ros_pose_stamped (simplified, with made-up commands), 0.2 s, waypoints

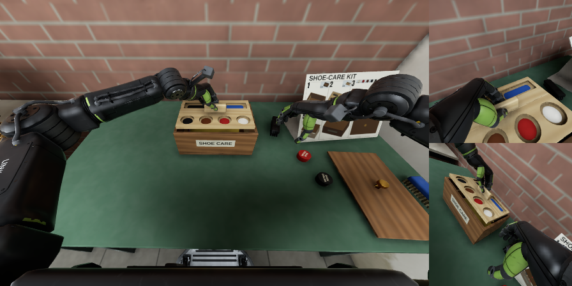R 441 -244 201, 7 12 -99, 90 42 11, 70, tips 15 4 124, 21 89 126, 4 89 125, -13 90 122, -28 92 108. L 594 -4 189, 6 -51 -86, -99 9 -12, 8, tips 15 -35 124, 21 -59 126, 5 -57 126, -13 -56 122, -27 -54 109. Base. Head 0 49. Camera 101 -1 527, 66 0 -75, 0 -100 0
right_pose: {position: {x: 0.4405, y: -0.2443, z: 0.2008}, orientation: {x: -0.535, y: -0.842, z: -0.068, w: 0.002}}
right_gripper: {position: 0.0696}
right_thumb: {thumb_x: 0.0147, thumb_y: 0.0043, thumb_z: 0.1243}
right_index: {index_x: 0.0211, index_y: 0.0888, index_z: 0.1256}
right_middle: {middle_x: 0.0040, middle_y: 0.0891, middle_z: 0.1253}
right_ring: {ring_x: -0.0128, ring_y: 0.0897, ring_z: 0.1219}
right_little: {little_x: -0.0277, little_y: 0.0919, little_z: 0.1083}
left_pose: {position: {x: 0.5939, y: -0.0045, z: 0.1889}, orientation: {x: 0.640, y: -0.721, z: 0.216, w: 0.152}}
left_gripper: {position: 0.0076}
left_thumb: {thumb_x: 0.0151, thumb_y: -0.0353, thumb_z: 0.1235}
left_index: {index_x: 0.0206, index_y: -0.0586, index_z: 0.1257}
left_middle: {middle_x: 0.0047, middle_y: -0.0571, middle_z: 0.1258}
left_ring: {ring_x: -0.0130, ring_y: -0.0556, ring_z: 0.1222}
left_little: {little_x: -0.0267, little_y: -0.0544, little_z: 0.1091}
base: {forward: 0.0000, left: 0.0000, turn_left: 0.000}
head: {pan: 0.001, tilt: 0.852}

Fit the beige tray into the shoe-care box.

right_pose: {position: {x: 0.4403, y: -0.2446, z: 0.2008}, orientation: {x: -0.535, y: -0.842, z: -0.068, w: 0.001}}
right_gripper: {position: 0.0699}
right_thumb: {thumb_x: 0.0148, thumb_y: 0.0047, thumb_z: 0.1243}
right_index: {index_x: 0.0210, index_y: 0.0891, index_z: 0.1256}
right_middle: {middle_x: 0.0040, middle_y: 0.0894, middle_z: 0.1253}
right_ring: {ring_x: -0.0128, ring_y: 0.0899, ring_z: 0.1219}
right_little: {little_x: -0.0275, little_y: 0.0919, little_z: 0.1083}
left_pose: {position: {x: 0.5932, y: -0.0065, z: 0.1848}, orientation: {x: 0.635, y: -0.726, z: 0.221, w: 0.146}}
left_gripper: {position: 0.0000}
left_thumb: {thumb_x: 0.0181, thumb_y: -0.0709, thumb_z: 0.1048}
left_index: {index_x: 0.0195, index_y: -0.0348, index_z: 0.1146}
left_middle: {middle_x: 0.0047, middle_y: -0.0472, middle_z: 0.1208}
left_ring: {ring_x: -0.0121, ring_y: -0.0516, ring_z: 0.1212}
left_little: {little_x: -0.0257, little_y: -0.0525, little_z: 0.1081}
base: {forward: -0.0001, left: 0.0000, turn_left: 0.000}
